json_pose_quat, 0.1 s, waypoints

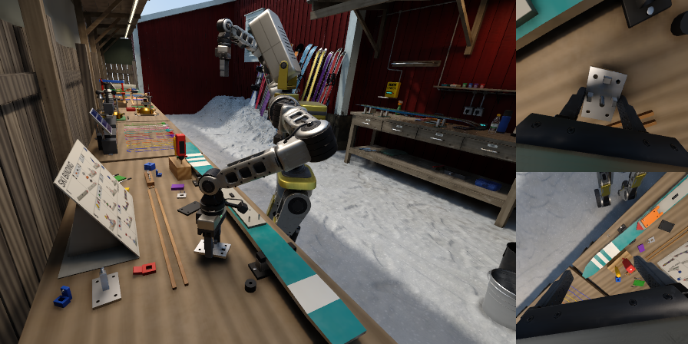R 342 -214 518, 0 0 -100, 0 100 0, 110. L 251 500 38, 0 0 -100, 13 99 0, 57. Base. Camera 119 1106 515, 2 -93 -36, -100 -4 6
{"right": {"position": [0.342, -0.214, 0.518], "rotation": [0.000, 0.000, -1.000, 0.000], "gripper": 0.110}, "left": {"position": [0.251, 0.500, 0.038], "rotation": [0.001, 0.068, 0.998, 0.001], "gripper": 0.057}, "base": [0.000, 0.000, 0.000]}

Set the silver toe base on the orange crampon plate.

{"right": {"position": [0.342, -0.215, 0.518]}, "left": {"position": [0.262, 0.437, 0.070], "rotation": [0.001, 0.347, 0.938, 0.002], "gripper": 0.047}, "base": [0.000, 0.000, -0.001]}
